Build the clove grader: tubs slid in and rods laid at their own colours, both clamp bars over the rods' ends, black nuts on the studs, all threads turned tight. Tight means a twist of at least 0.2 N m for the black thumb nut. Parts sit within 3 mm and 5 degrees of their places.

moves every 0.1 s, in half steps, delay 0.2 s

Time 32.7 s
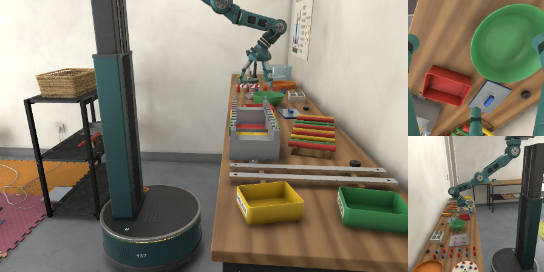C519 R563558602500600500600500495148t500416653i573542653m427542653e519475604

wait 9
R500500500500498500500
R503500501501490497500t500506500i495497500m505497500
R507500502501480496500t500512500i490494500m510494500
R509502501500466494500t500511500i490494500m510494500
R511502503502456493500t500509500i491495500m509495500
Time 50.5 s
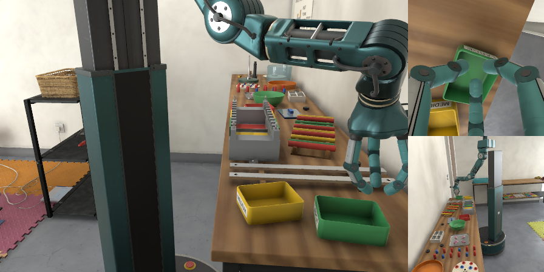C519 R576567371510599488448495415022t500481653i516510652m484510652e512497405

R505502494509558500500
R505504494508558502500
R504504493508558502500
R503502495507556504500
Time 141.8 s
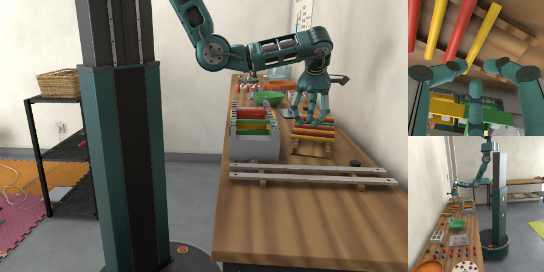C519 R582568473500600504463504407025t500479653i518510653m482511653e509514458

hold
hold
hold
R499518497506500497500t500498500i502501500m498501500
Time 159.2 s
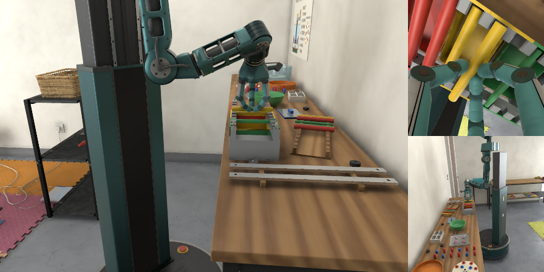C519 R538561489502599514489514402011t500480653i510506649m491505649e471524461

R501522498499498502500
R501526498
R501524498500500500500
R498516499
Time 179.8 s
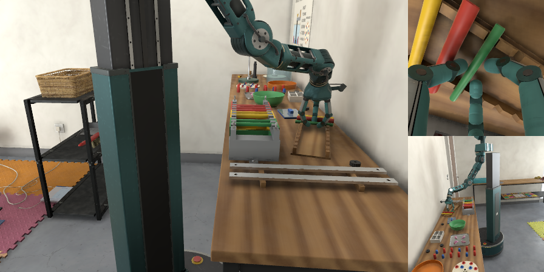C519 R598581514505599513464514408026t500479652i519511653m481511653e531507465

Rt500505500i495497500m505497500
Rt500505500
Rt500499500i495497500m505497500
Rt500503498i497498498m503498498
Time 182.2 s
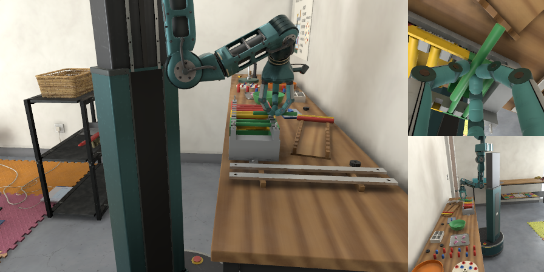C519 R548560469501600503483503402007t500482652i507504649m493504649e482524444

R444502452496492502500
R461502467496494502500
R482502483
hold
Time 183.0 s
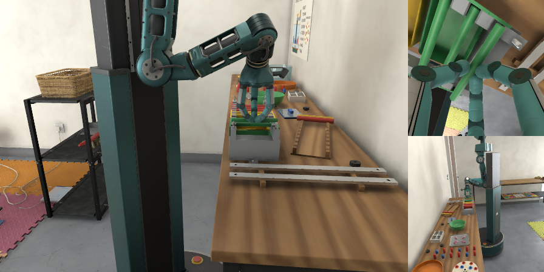C519 R534560457500600500489500401007t500482652i507504649m493504649e470523446

R498522499
R499524497500502500500
R501522498
R500514500
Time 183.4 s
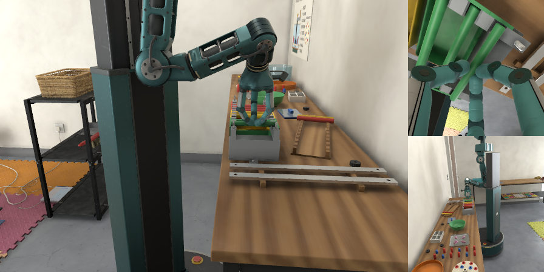C519 R534565457500600500488500401007t500482652i507504649m493504649e469523446

hold
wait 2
R500498500t500510496i495497497m505497498
Rt500505498i501501500m499501501
R502496501t500499500i508505503m492505503
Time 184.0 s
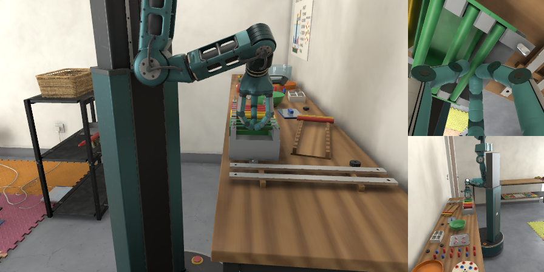C519 R534566457500600500488500401007t500482652i507504649m493504649e468523446

Rt500497500i510506503m489506503
Ri510506503m489506503
R499496502i505503501m494503501
R500480500m498501501
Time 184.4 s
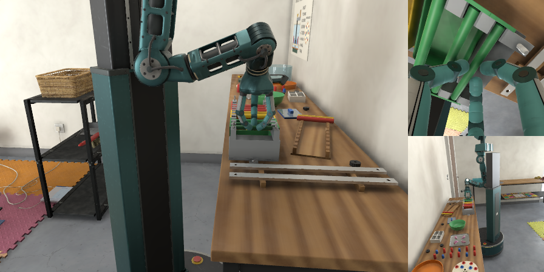C519 R535565457500600500488500401022t500479652i516509652m483510652e469523446

R503464502500502500500
R519444504500512500500
R533428507500522500500
R541422509500526500500
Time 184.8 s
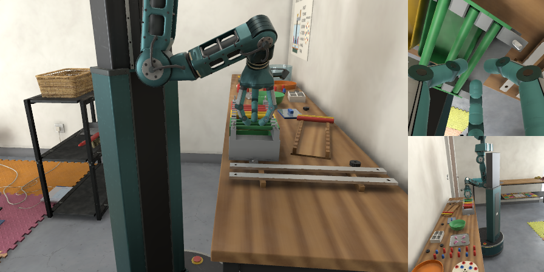C519 R537556458500600500483500402026t500479652i518510652m481511653e472523446

R540424511499526502500
R532440509501522503500
R522458506502516501500
R510480503500508500500
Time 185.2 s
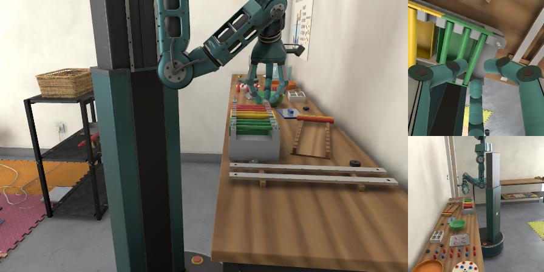C519 R544542460499600500466500406026t500479652i518510652m481511653e486524445

hold
hold
R500500500
hold
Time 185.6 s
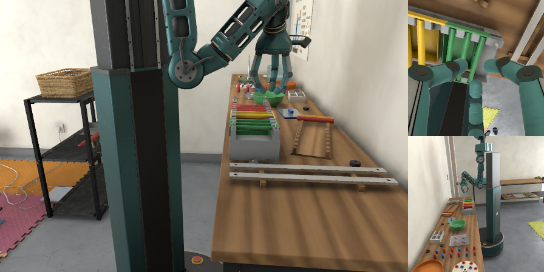C519 R545540460500600500464500407026t500479652i518510652m481511653e488524444

R501510498e500510500
R500526500e500526500
R500540500e496540500
R500548500e493542501
R500548500e493542501
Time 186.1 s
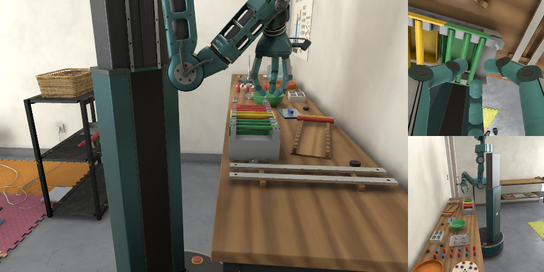C519 R545544460500600500464500407026t500479652i518510652m481511653e488529445

R500540500e500542500
R500524500e509538500
R500508500
hold
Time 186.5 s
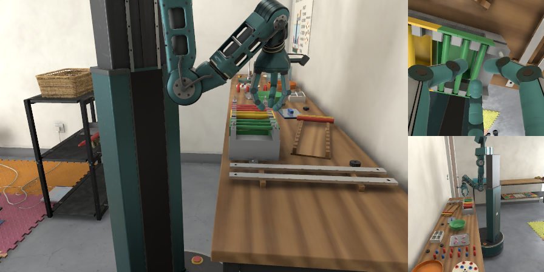C519 R545553460500600500464500407026t500479652i518510652m481511653e488538444

hold
hold
hold
R513504514t500496500i504502501m497502500
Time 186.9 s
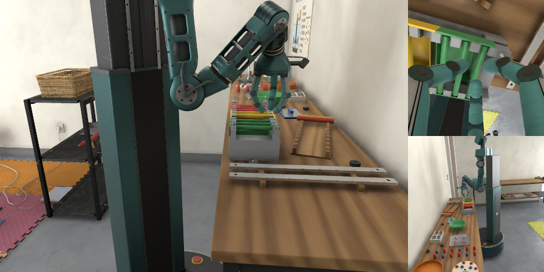C519 R545553460500600500464500407026t500479653i518510652m481511653e489538444

R529508530
R549512551501500498500t500497500i503502500
R563516568
R574518581503500499500
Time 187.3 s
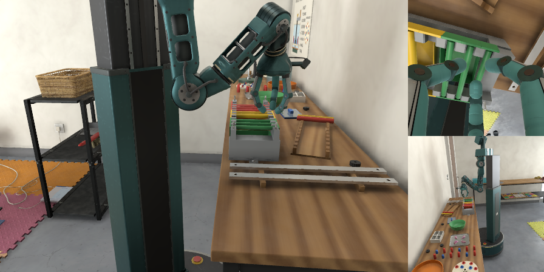C519 R549555465500600500464500407032t500475653i521512653m479512653e493538445

R580520586
R582520587
R582520590502502497500
R582520590
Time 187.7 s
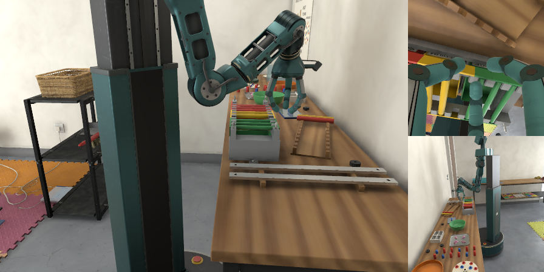C519 R567559485499600501464500407033t500475653i522512652m478513653e507535451

R582520590504500498500
R583520588
R582520587504500498500
R577520583
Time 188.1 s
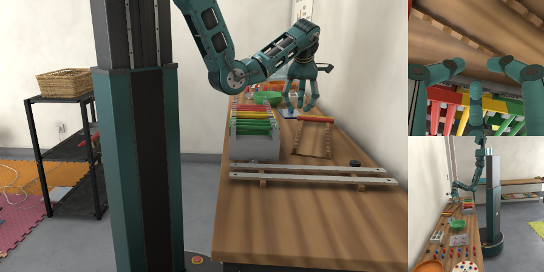C519 R582563502500600502463502407033t500475653i522512652m478513653e521528461

R571518574
R554512558
R537508540
R520504518
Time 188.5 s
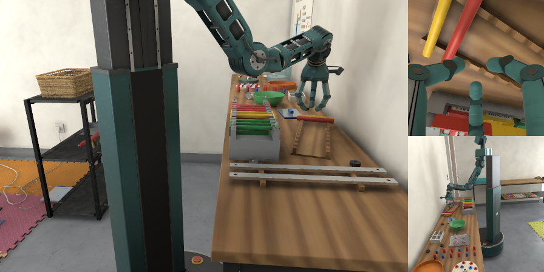C519 R598567519500600502463502407033t500475653i522512652m478513653e534516471

R507500504
hold
hold
R499518497507500495500
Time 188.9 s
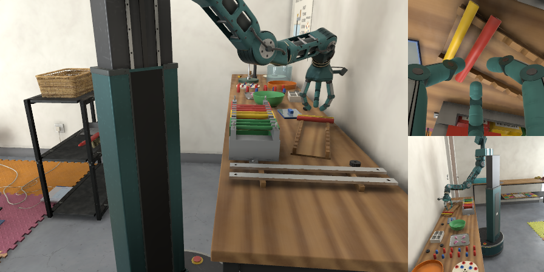C519 R601568523501600503463503407033t500475653i522512652m478513653e537514473

R499534497513500493500
R498544495515500494500
R500542496512500495500
R499538497
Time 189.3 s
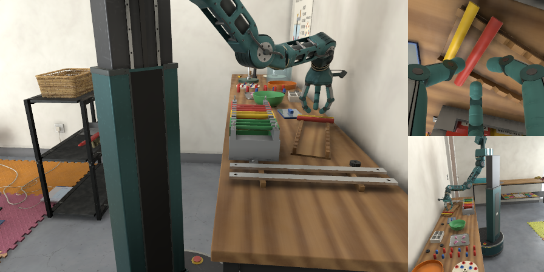C519 R601574523504599510464511407033t500475653i522512652m478513653e534517470

R498532499503500499500
R499518502
R500506500
hold
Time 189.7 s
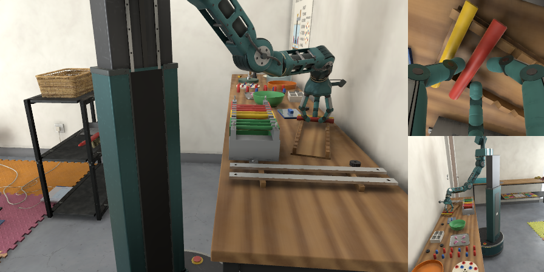C519 R601580522505599513464514408033t500475653i522512652m478513653e533518469

hold
Rt500505500i496498500m505497499
hold
Rt500501500i496498500m505497500
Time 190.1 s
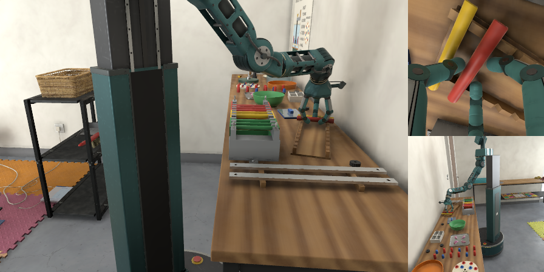C519 R601581522505599513464514408033t500475653i522512652m478512653e533518469

Ri496498500m504498500
Rt500504499i497499499m503499499
Rt500509497i493496496m507496496
Rt500513495i489494494m511493493
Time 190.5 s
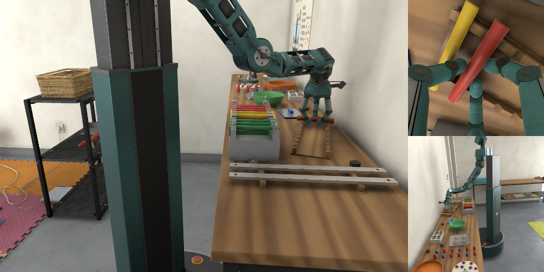C519 R601581522505599513464514408025t500477653i517510652m484510653e533518469

Rt500512495i489494494m511493493
R500490500t500513495i490494495m511494494
R497472501
R480456503497498501500
